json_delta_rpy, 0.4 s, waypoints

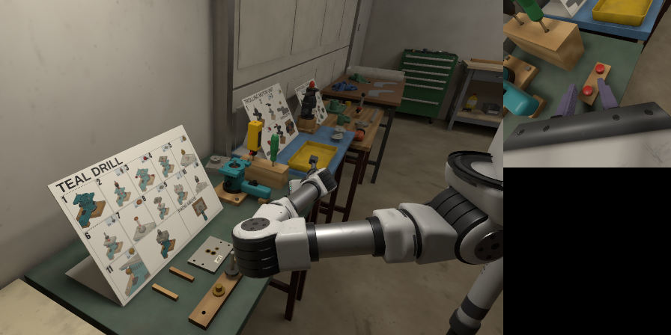R 652 -330 35, 50 -60 -62, -77 -64 0, 38. Base. Camera 379 543 593, 41 -78 -47, -87 -49 5

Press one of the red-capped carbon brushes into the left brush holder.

{"arm": {"position": {"x": -0.4, "y": -0.8, "z": -0.5}, "grip": 0.00}, "base": {"forward": 0.0, "left": -0.2, "turn_left": 0.0}}
